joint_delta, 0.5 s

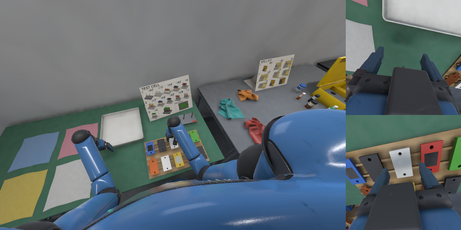R joints -14 1 106 0 -107 16, 430 -130 877, 1 0 -100, -3 -100 0, 75. L joints 17 9 102 0 -111 -18, 464 336 907, 0 0 -100, -1 -100 0, 94. Torso joints 741. Base. Head -17 54. Camera 100 -21 1657, 55 -17 -81, -30 -95 0

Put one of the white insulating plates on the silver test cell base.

R490483444500573510500 B500500500 E500500
